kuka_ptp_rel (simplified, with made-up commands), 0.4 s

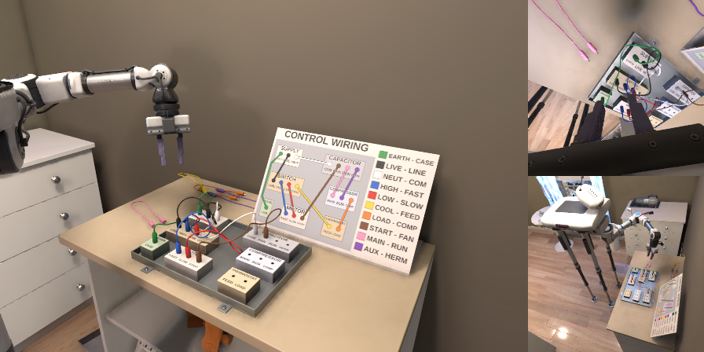R joints -58 95 82 115 -113 -91 -106, 641 -42 210, -18 -21 -96, 74 -67 1, 36. Torso joints 673. Base. Camera -19 -752 560, 78 49 -39, 53 -85 1

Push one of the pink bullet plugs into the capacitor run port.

PTP_REL {A1 -13.83, A2 -14.18, A3 5.39, A4 -4.20, A5 -6.14, A6 5.64, A7 1.04}
